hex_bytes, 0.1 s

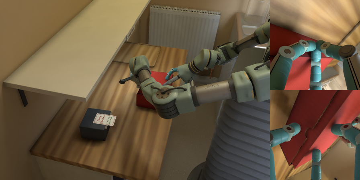R 179 793 1006, -62 77 18, -73 -64 22, 58, tips 0 -36 147, 31 22 147, -31 21 146. L 27 808 1049, 2 81 58, -81 -33 49, 0, tips 0 9 146, 6 -3 146, -7 -2 146. Base. Camera 886, 0 64 77, 100 -1 0

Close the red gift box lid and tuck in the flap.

7FF80280980080080099E8008008007FF7F37FB7F77ED7FD803803802800800800FFF800800800800800800800800800800800800
